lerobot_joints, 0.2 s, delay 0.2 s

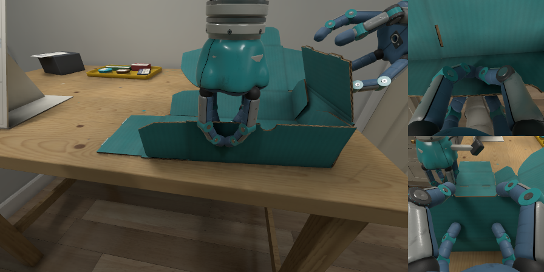R joints 47 54 -38 95 -51 61 -112, 473 -130 147, -6 94 -35, 72 -20 -66, 70, tips 0 -42 124, 41 0 124, 0 42 123, -40 0 122. L joints 88 27 -79 103 -95 84 49, 379 17 54, 1 0 -100, 71 -70 1, 1, tips 0 6 121, 7 0 122, 0 -8 121, -7 0 122. Torso joints 363. Base. Head 9 33. Camera 165 14 194, 83 13 -55, 16 -99 0
{"right_j1.pos": 47.1, "right_j2.pos": 53.5, "right_j3.pos": -38.2, "right_j4.pos": 94.7, "right_j5.pos": -51.1, "right_j6.pos": 60.6, "right_j7.pos": -112.4, "right_grip.pos": 56, "right_thumb_x.pos": 0.0, "right_thumb_y.pos": -41.7, "right_thumb_z.pos": 123.6, "right_index_x.pos": 41.1, "right_index_y.pos": 0.0, "right_index_z.pos": 123.5, "right_middle_x.pos": 0.0, "right_middle_y.pos": 41.8, "right_middle_z.pos": 123.2, "right_ring_x.pos": -40.2, "right_ring_y.pos": 0.0, "right_ring_z.pos": 122.5, "left_j1.pos": 87.5, "left_j2.pos": 27.1, "left_j3.pos": -78.9, "left_j4.pos": 103.3, "left_j5.pos": -94.8, "left_j6.pos": 84.3, "left_j7.pos": 48.9, "left_grip.pos": 1, "left_thumb_x.pos": 0.0, "left_thumb_y.pos": 6.3, "left_thumb_z.pos": 120.9, "left_index_x.pos": 7.0, "left_index_y.pos": 0.0, "left_index_z.pos": 121.9, "left_middle_x.pos": 0.0, "left_middle_y.pos": -8.4, "left_middle_z.pos": 121.4, "left_ring_x.pos": -7.2, "left_ring_y.pos": 0.0, "left_ring_z.pos": 121.8, "t1.pos": 363.4, "forward.pos": 0.0, "left.pos": 0.0, "turn_left.pos": 0.0, "pan.pos": 9.2, "tilt.pos": 33.2}

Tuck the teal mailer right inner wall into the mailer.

{"right_j1.pos": 46.7, "right_j2.pos": 53.8, "right_j3.pos": -39.5, "right_j4.pos": 91.4, "right_j5.pos": -52.8, "right_j6.pos": 63.1, "right_j7.pos": -115.0, "right_grip.pos": 56, "right_thumb_x.pos": 0.0, "right_thumb_y.pos": -41.8, "right_thumb_z.pos": 123.6, "right_index_x.pos": 41.4, "right_index_y.pos": 0.0, "right_index_z.pos": 123.5, "right_middle_x.pos": 0.0, "right_middle_y.pos": 41.9, "right_middle_z.pos": 123.4, "right_ring_x.pos": -41.1, "right_ring_y.pos": 0.0, "right_ring_z.pos": 123.4, "left_j1.pos": 86.8, "left_j2.pos": 26.9, "left_j3.pos": -79.5, "left_j4.pos": 102.8, "left_j5.pos": -95.0, "left_j6.pos": 83.8, "left_j7.pos": 47.9, "left_grip.pos": 0, "left_thumb_x.pos": 0.0, "left_thumb_y.pos": -17.4, "left_thumb_z.pos": 102.7, "left_index_x.pos": -26.8, "left_index_y.pos": 0.0, "left_index_z.pos": 88.6, "left_middle_x.pos": 0.0, "left_middle_y.pos": 25.7, "left_middle_z.pos": 90.5, "left_ring_x.pos": 26.7, "left_ring_y.pos": 0.0, "left_ring_z.pos": 88.9, "t1.pos": 362.9, "forward.pos": 0.1, "left.pos": 0.0, "turn_left.pos": 0.0, "pan.pos": 9.2, "tilt.pos": 33.2}
